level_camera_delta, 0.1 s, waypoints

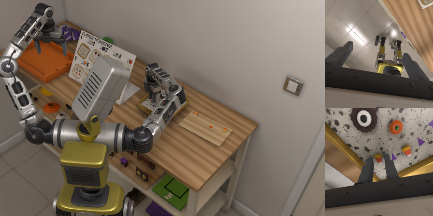R 0 1418 1595, 0 100 0, 50 0 -87, 25. L -471 1023 1456, 0 100 0, 100 0 -7, 110. Base. Camera 1477, 3 68 73, 100 -4 0

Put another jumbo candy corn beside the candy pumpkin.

R520470490500511500502 L500499500 B500500500
